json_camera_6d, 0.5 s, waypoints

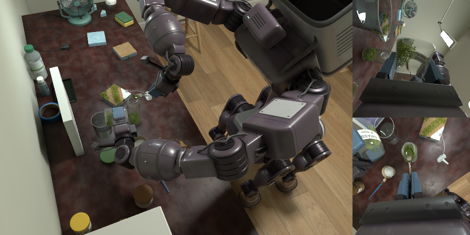R -81 -95 1123, -56 46 69, 15 -77 62, 7. L -207 -2 1097, -27 -75 60, 1 -62 -78, 63. Camera 1015, 5 -62 -78
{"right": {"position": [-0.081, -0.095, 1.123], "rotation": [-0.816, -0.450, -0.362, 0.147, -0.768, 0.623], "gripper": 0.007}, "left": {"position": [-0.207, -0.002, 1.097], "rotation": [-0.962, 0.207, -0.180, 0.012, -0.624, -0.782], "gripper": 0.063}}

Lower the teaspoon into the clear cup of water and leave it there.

{"right": {"position": [-0.082, -0.096, 1.122], "rotation": [-0.830, -0.437, -0.347, 0.148, -0.772, 0.619], "gripper": 0.000}, "left": {"position": [-0.207, -0.001, 1.097], "rotation": [-0.962, 0.207, -0.180, 0.012, -0.624, -0.782], "gripper": 0.057}}
